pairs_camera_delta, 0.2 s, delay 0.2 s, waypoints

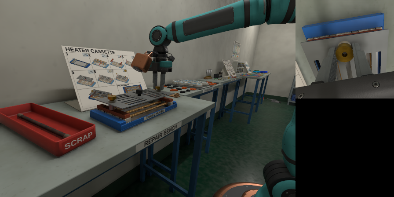R 52 -57 715, -3 97 25, 81 17 -56, 27. Camera 217, 3 -97 -25

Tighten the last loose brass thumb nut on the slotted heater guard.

position x=+1 y=+0 z=+0 rotation rx=-1.5 ry=+56.5 rz=+14.8 grip=-27
